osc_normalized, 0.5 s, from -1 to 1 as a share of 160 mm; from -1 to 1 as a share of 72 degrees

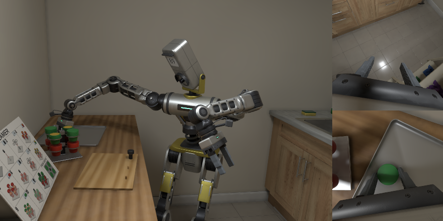R 303 -697 21, 31 -14 -94, -41 -91 0, 57. L 572 298 179, 11 58 -81, 98 -19 0, 72. Base. Camera 1516 439 607, -90 -36 -24, -38 92 4

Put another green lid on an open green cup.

[0.002, 0.004, 0.220, 0.000, 0.000, 0.000, 0.01, 0.000, 0.000, 0.000, 0.000, 0.000, 0.000, -0.30, 0.000, 0.000, 0.000]
